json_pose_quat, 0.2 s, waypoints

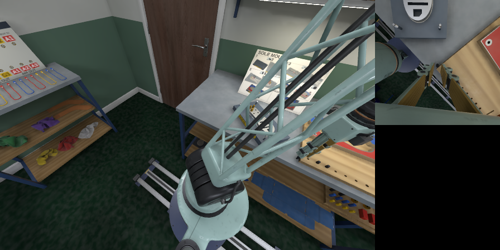R -282 -382 66, 0 0 -100, -75 -66 0, 25. Base. Camera 23 147 595, 36 -52 -77, -83 -56 0
{"arm": {"position": [-0.282, -0.382, 0.066], "rotation": [0.000, -0.912, 0.410, 0.000], "gripper": 0.025}, "base": [0.000, 0.000, 0.000]}

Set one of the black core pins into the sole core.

{"arm": {"position": [-0.282, -0.382, 0.048]}}
